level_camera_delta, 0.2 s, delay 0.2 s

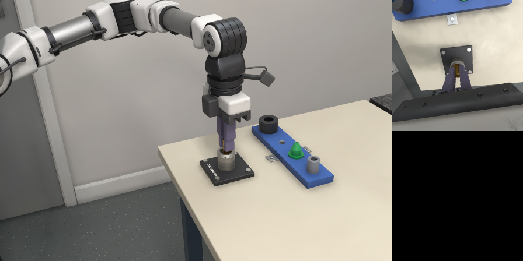R 38 472 782, 0 100 1, 44 1 -90, 11. Base. Camera 541, -3 49 87, 100 5 0

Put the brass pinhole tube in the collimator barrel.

R500502500500500500489 B500500500
